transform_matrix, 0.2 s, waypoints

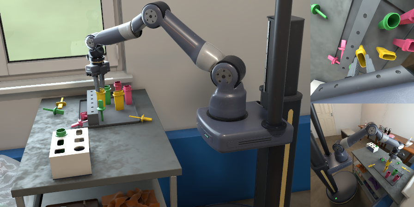R 539 -385 136, 0 0 -100, -76 -65 0, 20. Base. Camera 588 1259 683, -17 -92 -36, -98 20 -4
matrix: 0.647 -0.762 0.001 0.539 -0.762 -0.647 -0.002 -0.385 0.002 0.001 -1.000 0.136; gripper: 0.020
base: 0.000 0.000 0.000

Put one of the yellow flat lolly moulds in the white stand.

matrix: 0.641 -0.768 -0.001 0.541 -0.768 -0.641 -0.001 -0.380 0.000 0.001 -1.000 0.186; gripper: 0.011
base: 0.000 0.000 0.001
